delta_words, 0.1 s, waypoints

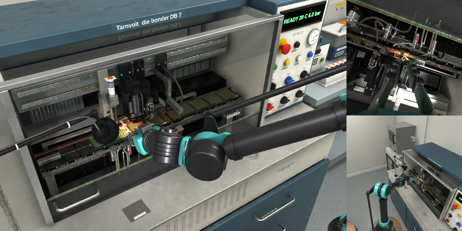R -130 639 819, -44 42 79, -84 12 -53, 18. Camera 802, 0 57 82, 100 1 0

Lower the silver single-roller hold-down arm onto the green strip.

R left 4 down 4 away 9 tipaway 0
